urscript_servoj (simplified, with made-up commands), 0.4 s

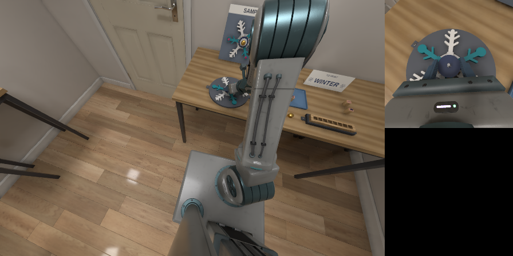R joints -26 29 -29 126 -70 -35 -131, 584 88 835, 56 37 -74, 56 -83 1, 54. Torso joints 417. Base. Head 14 63. Camera -15 166 1408, 44 11 -89, 25 -97 0
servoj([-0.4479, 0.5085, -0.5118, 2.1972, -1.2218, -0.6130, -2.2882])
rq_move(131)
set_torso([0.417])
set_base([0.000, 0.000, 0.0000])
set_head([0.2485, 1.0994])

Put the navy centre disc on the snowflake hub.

servoj([-0.4476, 0.5103, -0.5120, 2.2003, -1.2148, -0.6163, -2.2955])
rq_move(103)
set_base([0.000, 0.000, -0.0002])
